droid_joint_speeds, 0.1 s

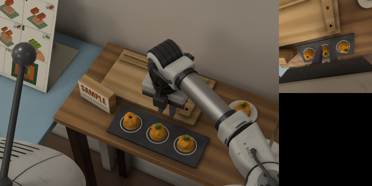R joints 45 98 -84 113 -84 90 -118, 697 99 855, 8 1 -100, 12 -99 0, 21. Torso joints 525. Camera 88 -256 1840, 50 36 -79, 56 -83 -3

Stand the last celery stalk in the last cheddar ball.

[-0.25, -0.02, -0.08, -0.74, -0.05, 0.01, -0.49, 0.81, 0.000]
